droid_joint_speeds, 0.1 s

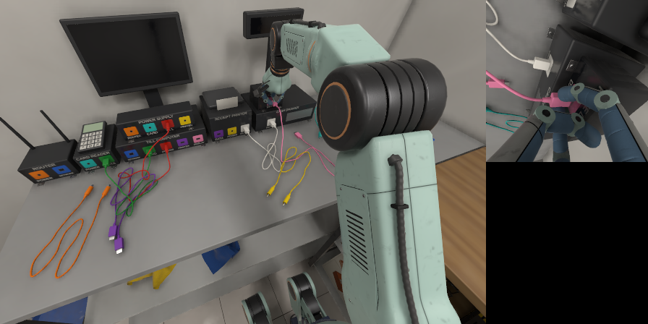R joints 13 23 61 0 59 -3, 664 -154 126, 38 -14 -92, 91 -13 39, 24, tips 0 29 102, 9 -9 139, -19 -3 145. Torso joints 48. Base. Head -21 47. Camera 88 181 491, 64 -24 -73, -35 -94 0

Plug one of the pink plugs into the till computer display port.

[0.12, 0.05, -0.07, 0.41, 0.06, -0.19, 0.94, 0.000, 0.000, 0.000, 0.000, 0.000, 0.000, 0.000, 0.000, 0.000, 0.000, 0.000, 0.000, 0.00, 0.00, 0.00]
